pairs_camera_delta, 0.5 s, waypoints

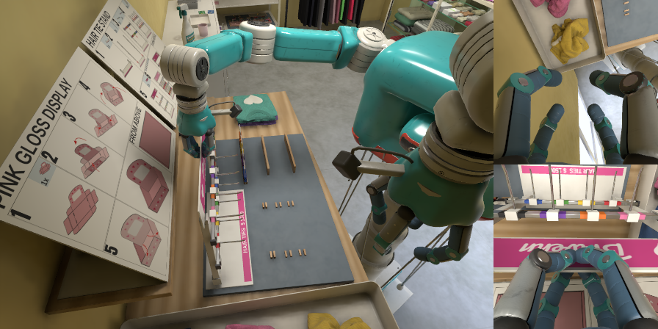R -107 -30 666, 2 71 71, -63 56 -54, 1, tips 0 -7 122, 7 0 123, 0 8 122, -7 0 123. L 188 84 341, 3 69 72, -57 -58 58, 42, tips 0 28 123, 28 0 123, 0 -28 123, -28 0 123. Base. Camera 861, -3 -69 -72

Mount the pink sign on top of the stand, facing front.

R: position x=-2 y=+8 z=+7 rotation rx=+0.3 ry=+2.1 rz=-2.0 grip=-1 thumb thumb_x=+1 thumb_y=+22 thumb_z=-17 index index_x=-34 index_y=+0 index_z=-33 middle middle_x=+1 middle_y=-32 middle_z=-29 ring ring_x=+33 ring_y=+0 ring_z=-32 | L: position x=+0 y=+0 z=+0 grip=-1 index index_x=+1 index_y=+0 index_z=+0 middle middle_x=+0 middle_y=-1 middle_z=+0 ring ring_x=-1 ring_y=+0 ring_z=+0 | base forward=+0 left=+0 turn_left=+0.0
